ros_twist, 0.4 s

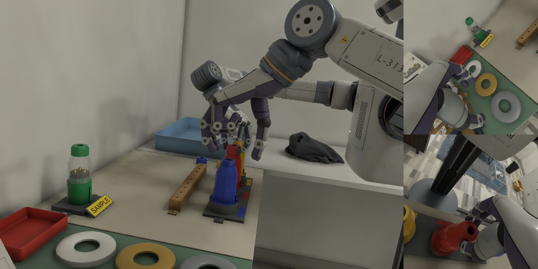R 450 -25 931, 0 0 -100, -96 27 0, 33, tips 16 23 124, 23 71 125, 3 70 125, -10 40 62, -21 40 56. L 416 386 1033, 0 0 -100, -97 26 0, 59, tips 15 -10 124, 24 -84 126, 6 -84 126, -10 -40 66, -21 -39 60. Camera 374 938 1171, 17 -96 -21, -98 -20 9

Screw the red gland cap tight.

right_twist: {linear: {x: 0.001, y: -0.001, z: 0.000}, angular: {x: -0.01, y: 0.00, z: -1.74}}
right_gripper: {position: 0.019}
right_thumb: {thumb_x: -0.014, thumb_y: -0.065, thumb_z: 0.045}
right_index: {index_x: 0.004, index_y: 0.033, index_z: 0.014}
right_middle: {middle_x: 0.004, middle_y: 0.033, middle_z: 0.018}
right_ring: {ring_x: 0.000, ring_y: 0.002, ring_z: -0.008}
right_little: {little_x: -0.002, little_y: 0.001, little_z: -0.006}
left_twist: {linear: {x: 0.000, y: 0.000, z: 0.000}, angular: {x: 0.00, y: 0.00, z: 0.00}}
left_gripper: {position: 0.059}
left_thumb: {thumb_x: 0.000, thumb_y: 0.000, thumb_z: 0.000}
left_index: {index_x: 0.000, index_y: 0.000, index_z: 0.000}
left_middle: {middle_x: 0.000, middle_y: 0.000, middle_z: 0.000}
left_ring: {ring_x: 0.000, ring_y: 0.000, ring_z: 0.000}
left_little: {little_x: 0.000, little_y: 0.000, little_z: 0.000}
